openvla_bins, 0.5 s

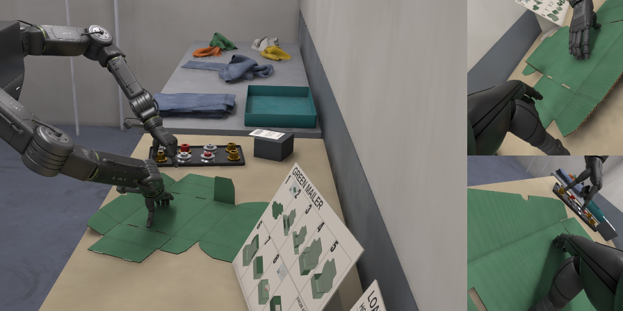R -227 180 1738, 0 93 38, 11 -37 92, 81, tips 12 -32 88, 18 110 90, 3 111 90, -11 111 88, -26 106 69. L -223 22 1954, 4 95 31, -78 -17 60, 60, tips 13 10 103, 12 -89 104, 5 -37 62, -8 -34 56, -17 -33 50. Base. Camera 787, 2 -93 -36

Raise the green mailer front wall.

128 128 128 128 128 128 255 128 129 128 128 128 128 128 128 128 128 128 128 128 128 128 190 157 92 134 138 142 192 128 128 128 129 128 128 128 128 128 128 128 128 128 128 128 128 128 128
